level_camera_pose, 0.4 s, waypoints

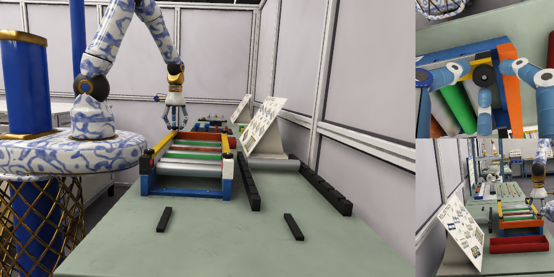R -139 162 1094, 0 100 1, 71 0 71, 39, tips 0 -28 147, 24 14 147, -24 14 146. Base. Camera 286, 1 19 98, 100 -4 0
R465541524500600501571500571039t500500500i500500500m500500500 B500500500

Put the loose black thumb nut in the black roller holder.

R465540524500600500598500520039i500499499m501500500
